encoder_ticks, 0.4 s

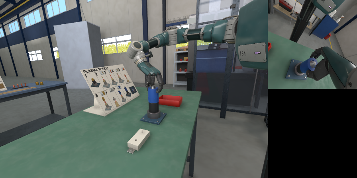R joints 97 40 -108 95 132 -79 -99, 440 -85 1016, 0 -1 -100, -82 58 0, 45, tips 14 16 124, 24 76 125, 6 77 125, -10 41 57, -22 41 51. Torso joints 762. Base. Camera 395 531 1176, 22 -94 -24, -97 -21 -6
3153,2503,815,3131,3547,1144,920,45,14,16,124,24,76,125,6,77,125,-10,41,57,-22,41,51,762,0,0,2048

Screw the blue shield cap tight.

3230,2651,727,3313,3454,1502,1403,30,18,47,116,22,62,123,6,63,121,-10,42,56,-21,41,51,761,0,0,2048
